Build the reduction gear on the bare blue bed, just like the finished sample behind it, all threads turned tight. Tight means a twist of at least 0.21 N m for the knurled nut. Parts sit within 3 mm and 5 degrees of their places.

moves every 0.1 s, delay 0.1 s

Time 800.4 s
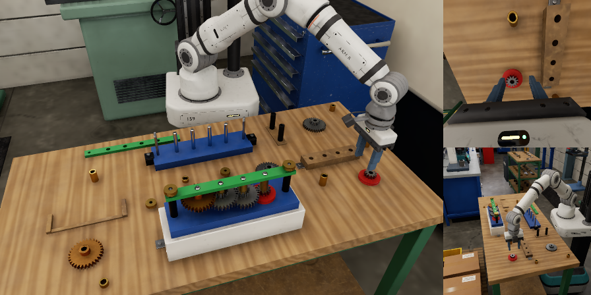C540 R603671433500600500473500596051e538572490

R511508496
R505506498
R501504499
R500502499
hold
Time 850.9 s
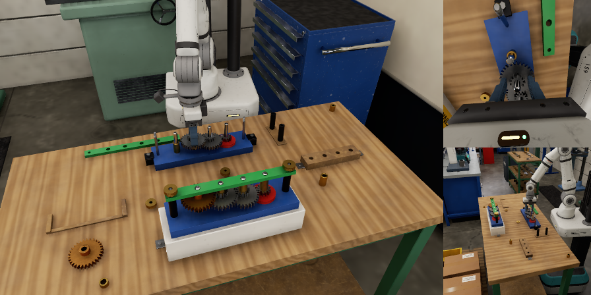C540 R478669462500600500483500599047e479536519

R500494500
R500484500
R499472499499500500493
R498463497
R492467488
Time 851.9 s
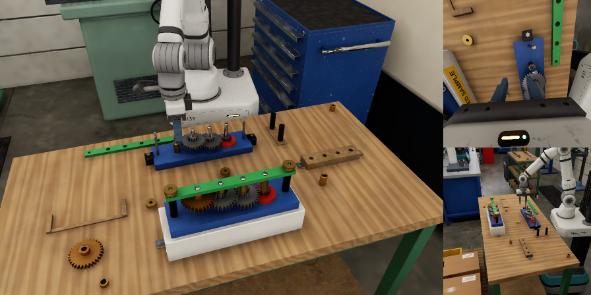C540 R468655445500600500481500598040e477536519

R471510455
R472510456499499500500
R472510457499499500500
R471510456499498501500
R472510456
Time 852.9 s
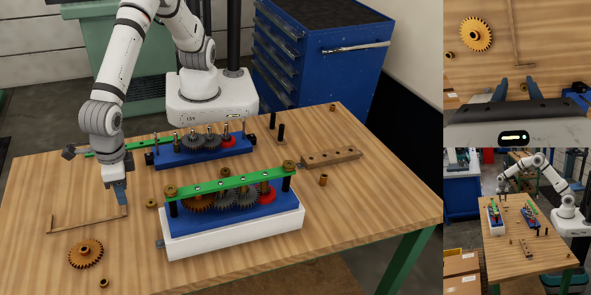C540 R436666397501600501476500597040e460561477

R472509457499499501500
R472510457500498501500
R476509461
R480508470499499500500
R487507479
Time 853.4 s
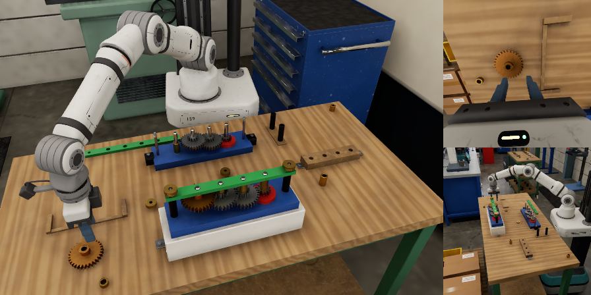C540 R422671375500600501474499596040e451584461

R492507488
R496507493
R499505498
R500503500
hold
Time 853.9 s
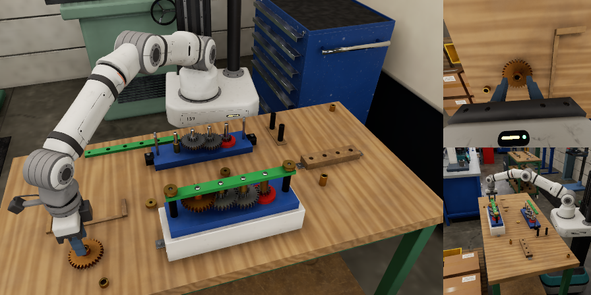C540 R419675370500600500473500596040e449595456

R500500500
hold
hold
R500506500
R500513500
R500514501
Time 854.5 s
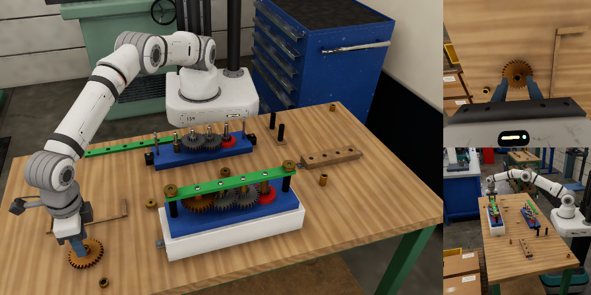C540 R419677370500600500473500596040e449595456

R500510501500500500460
R500506500
R500504500
hold
hold
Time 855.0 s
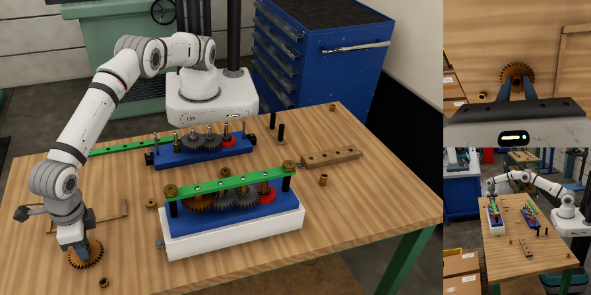C540 R419681370500600500473500596023e448597455

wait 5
R500498500
hold
hold
R500489501
R501480504
R508476516
R515478529
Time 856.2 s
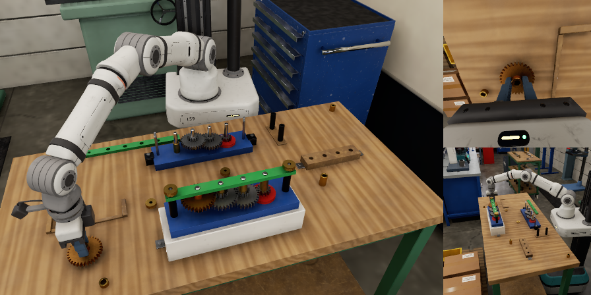C540 R419678371500600500473500596023e449595456

R521479539
R523481545
R524483546
R524483546
R524483546
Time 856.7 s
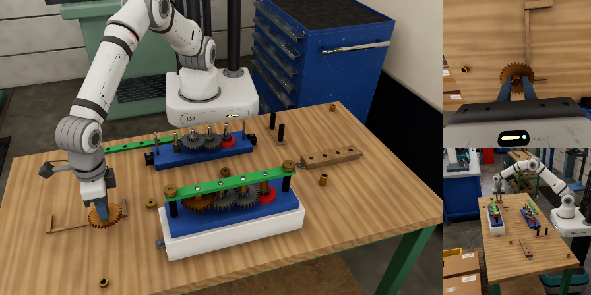C540 R430668391500600499473501596023e456568471

R524483546
R524483545
R524483545
R523483546
R523483546
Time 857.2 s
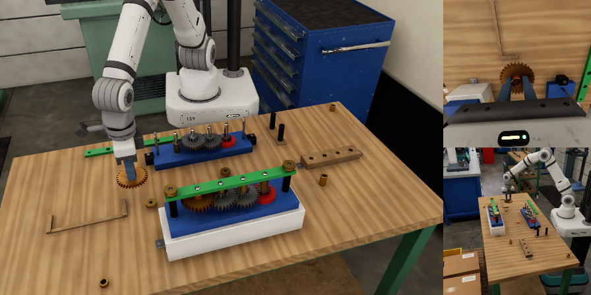C540 R443659416500600499473501596023e465549491

R524484545
R524484545
R524483545
R524483545
R523487543
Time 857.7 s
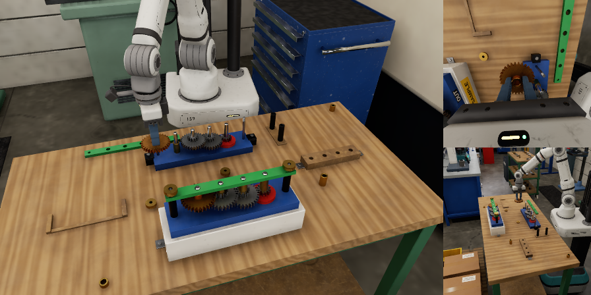C540 R456651440500600499473501596023e473538515

R521492540
R514503528
R508512515
R503515504
R501511501
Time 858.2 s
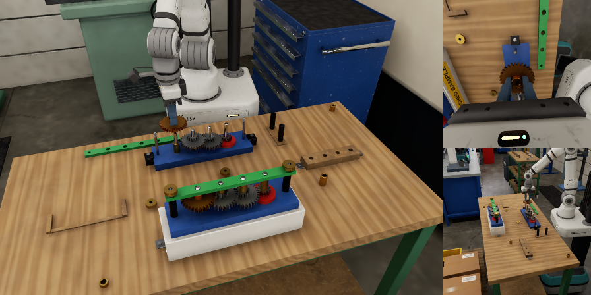C540 R465651458500600499473501596023e478534531

R500507500
R500504500
R500501499
hold
hold
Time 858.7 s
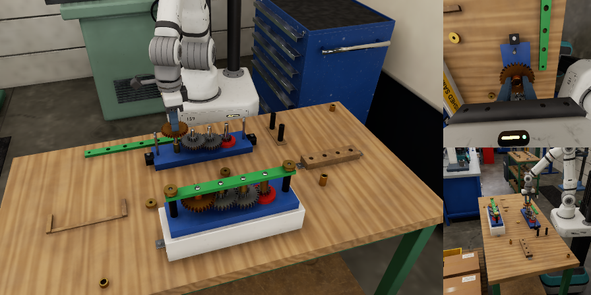C540 R465655458500600500473500596023e477535528

R500502500500502500500
R500506500500504500500
R500508500
R500510500
R500516501
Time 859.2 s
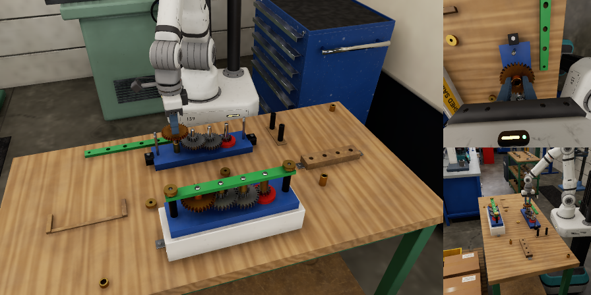C540 R465658458500600500477500597023e477535526

R500520500
R500515500
R500508500
R500502501
hold
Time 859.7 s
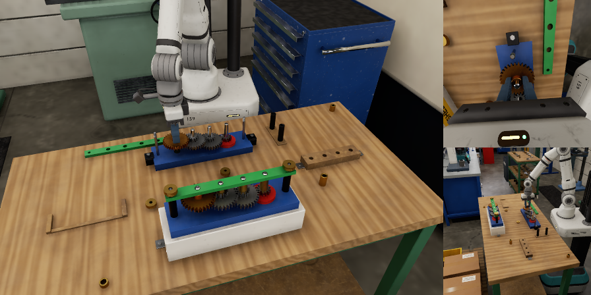C540 R465666458500600500477500597023e476537519

R500499500
hold
R500500500500500500513
hold
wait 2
R500498500
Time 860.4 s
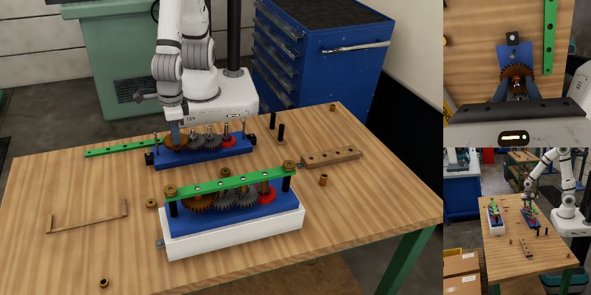C540 R465666458500600500477500597036e476537519

R500489500
R500479500
R502472500
R507472498
R522483493
